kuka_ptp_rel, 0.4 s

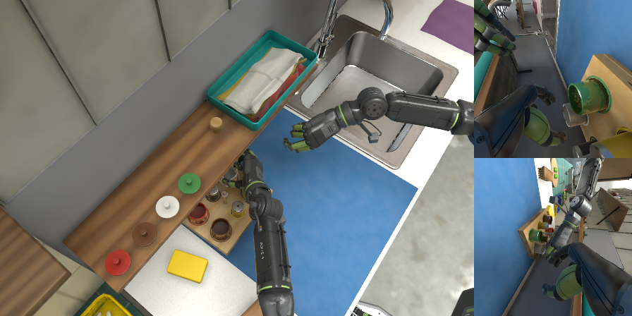R joints 84 57 -82 86 113 -39 -93, 632 -244 175, 75 3 -66, -4 100 0, 43, tips 15 18 125, 24 75 125, 6 76 125, -10 40 66, -21 39 60. L joints 79 1 -91 50 44 -23 -21, 727 -85 98, 80 11 -58, -18 98 -6, 65, tips 15 -7 124, 23 -87 126, 6 -86 125, -10 -40 66, -21 -40 59. Torso joints 477. Base. Camera 427 283 1038, 29 -38 -88, -79 -61 0

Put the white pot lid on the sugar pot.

R: GRIP(42.8)
L: PTP_REL {A1 -0.86, A2 6.07, A3 3.66, A4 15.77, A5 -10.19, A6 -9.23, A7 8.63}
L: GRIP(66.6)
L: SET_thumb({thumb_x -0.1, thumb_y 1.1, thumb_z 0.0})
L: SET_middle({middle_x 0.0, middle_y -1.9, middle_z 0.0})
